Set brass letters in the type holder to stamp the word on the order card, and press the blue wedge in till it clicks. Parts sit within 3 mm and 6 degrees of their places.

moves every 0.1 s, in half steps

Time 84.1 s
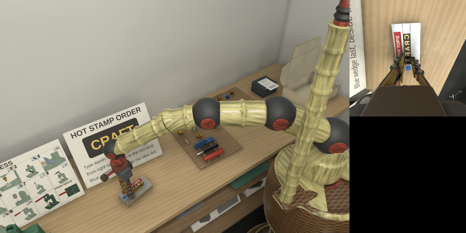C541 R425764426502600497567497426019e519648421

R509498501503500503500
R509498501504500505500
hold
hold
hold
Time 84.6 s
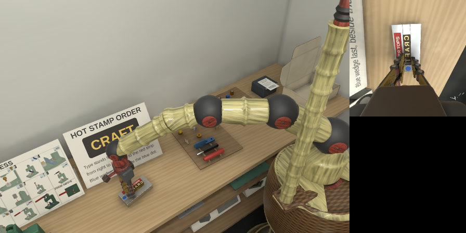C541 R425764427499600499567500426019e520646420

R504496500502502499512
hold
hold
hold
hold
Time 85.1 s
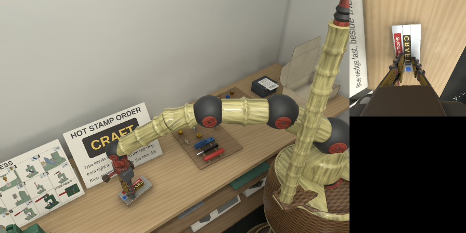C541 R425764427500600500567500425026e520646420

hold
hold
hold
R504486498
R504466498
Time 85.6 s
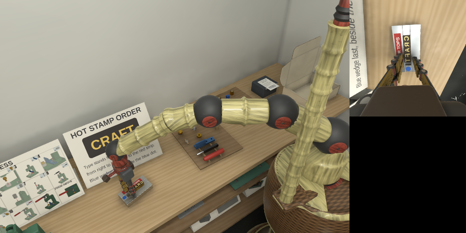C541 R425763427500600500567500425031e520645420

R505432502500498500500
R508400508500496500500
R514380522500494500500
R521380541500490500500
R530396566499486498500
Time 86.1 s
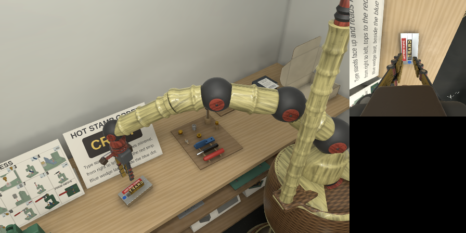C541 R428738433499600500571501430031e526630422

R540418590499482498500
R547448606499480498500
R552470615499480498500
R555488616501480497500
R556494618502480499500
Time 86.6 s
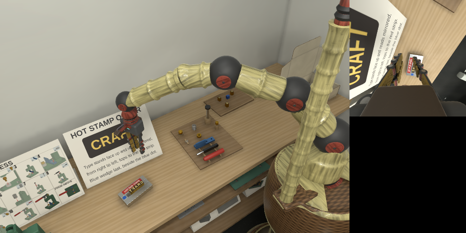C541 R440729461500600499582500443031e535619435

R555496616502480499500
R557494617502480499500
R559496616502480499500
R561496615500480500500
R564496612500478500500
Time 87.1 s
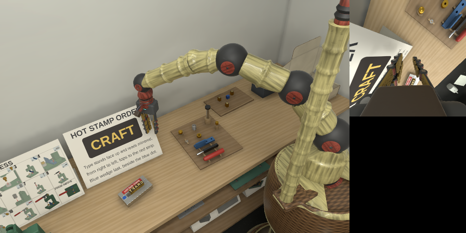C541 R454728492499600499591500459031e542616449

R568496610502478499500
R571496607502480499500
R573496606502480499500
R574496605502480499500
R578496604501480497500
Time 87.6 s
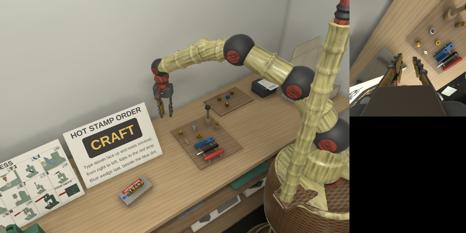C541 R472728520499600500597500477031e551616463

R583496600501480497500
R587496598500480500500
R589496595500480500500
R592494591502480499500
R595496588502480499500
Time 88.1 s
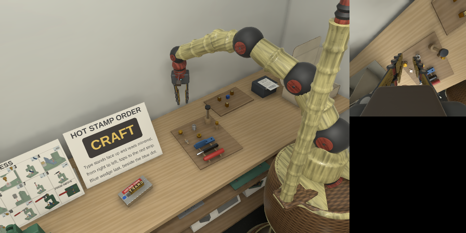C541 R494728546500600499600500495031e561616476

R598496585502480499500
R601496581502480499500
R604496578502480499500
R607496575500480500500
R610496571500478500500
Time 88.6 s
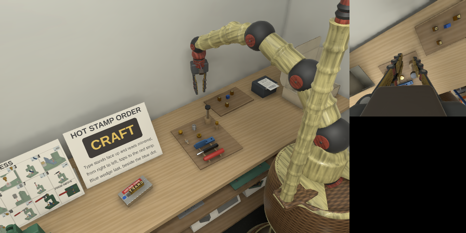C541 R521728567499600499599501514031e574616486

R610496571502478499500
R609496569501480497500
R609500569501480497500
R609506569500480500500
R606522566500480500500
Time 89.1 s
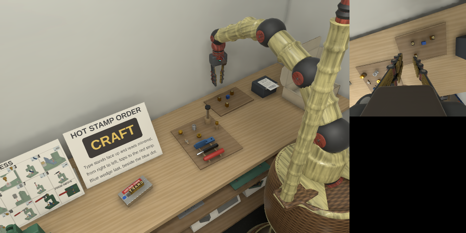C541 R548730586499600499595501532031e587618496

R598544563502482499500
R580574551502486499500
R558598536502490499500
R536602520502492499500
R518588508
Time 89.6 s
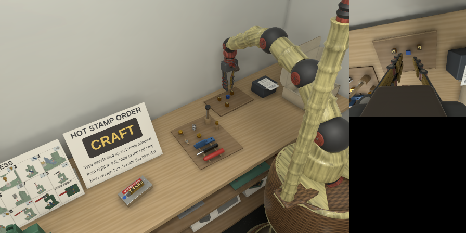C541 R565751597500600499591501542031e594633507

R504560500
R500532496
R498510496
hold
hold
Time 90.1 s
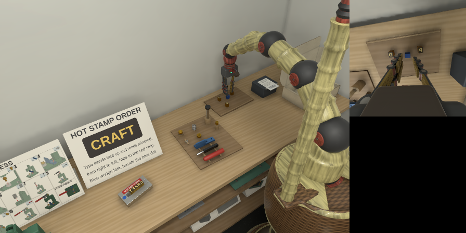C541 R565758597500600500591500542031e593637508

hold
hold
hold
R501498497
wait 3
R502508499500498500500
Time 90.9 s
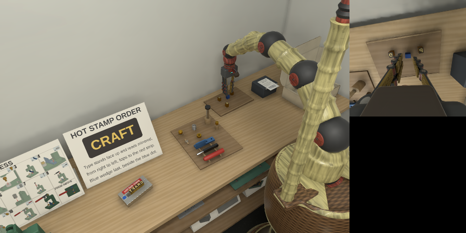C541 R564759597500600500591500542031e593638508

R502522499500496500500
R501528497
R502524499
R503516497
R503512497
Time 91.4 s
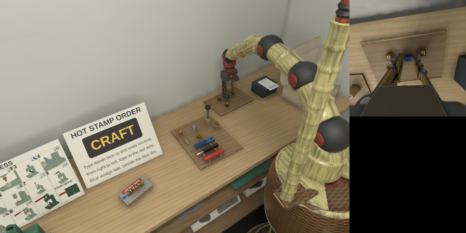C541 R564765597500600500590500544031e593642510

hold
hold
hold
R504496498500500500469
hold
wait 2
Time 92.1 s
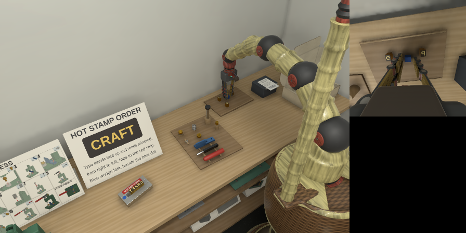C541 R564766597500600500590500544031e593643510

R501496497
hold
hold
hold
hold
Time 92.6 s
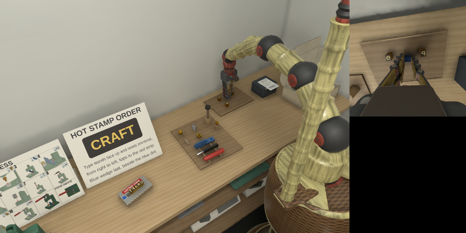C541 R564766597500600500590500544019e593643510

hold
hold
hold
R503490497
R503476497
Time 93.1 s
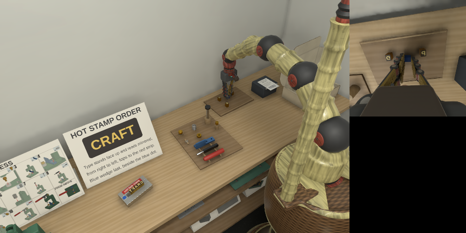C541 R564766597500600500590500544019e593642510

R502458499
R502440499
R503446497
R502468499
hold
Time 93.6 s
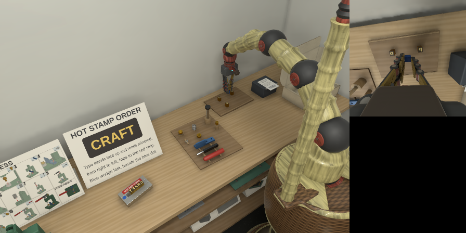C541 R564755597500600500590500544019e593636508

hold
R502496499
R498488490
R490474480
R478460457500502500500
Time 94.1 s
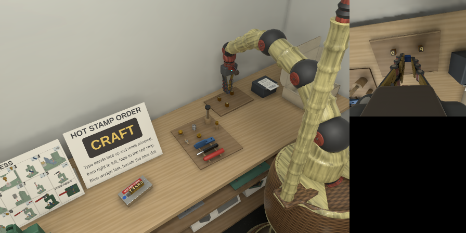C541 R563754595500600500590500544019e593634507

R469454426500506500500
R466458397500510500500
R470466380500512500500
R476480376497516499500
R483490375497520499500
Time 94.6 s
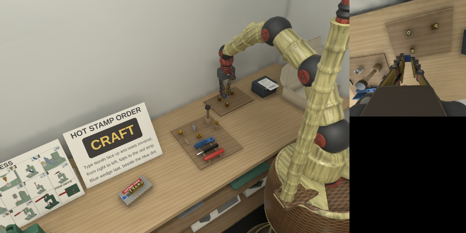C541 R555745570500600501594499535019e590614491

R486496374497522499500
R487496371497522499500
R485496372497522499500
R484496372499522498500
R482496373499522498500
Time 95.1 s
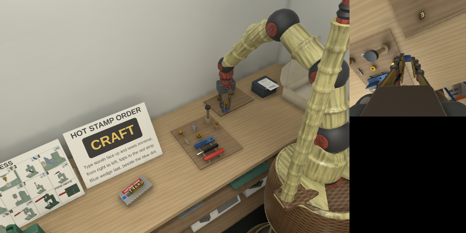C541 R551745537502600501599498516019e588601473

R478496375497520499500
R473496377498520501500
R466498378498522501500
R458496379497522499500
R453498381497522499500
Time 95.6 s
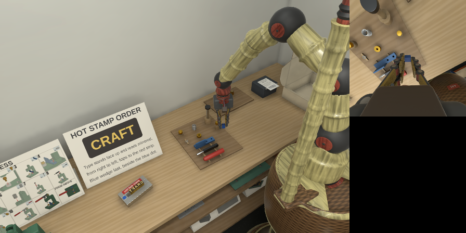C541 R543745505503600501600497497019e584594456

R446496386498522501500
R440498388498522501500
R433496391497522499500
R425498397496522500500
R416496403496522502500
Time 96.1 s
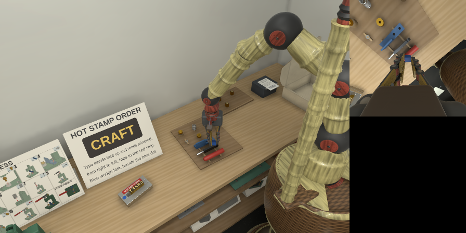C541 R526745477505600500597495477019e576593443

R410498410498522501500
R406496416498520501500
R400496422498520501500
R393496430496522502500
R389498436496522502500
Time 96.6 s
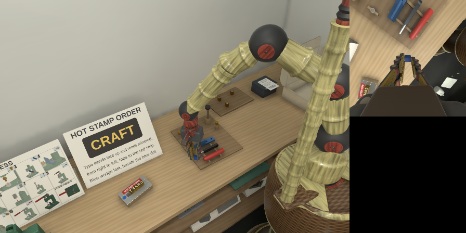C541 R501745455506600499591494459019e563597434

R385498442498522501500
R381496448498522501500
R380496452499522503500
R379496455499522503500
R379496455499522503500
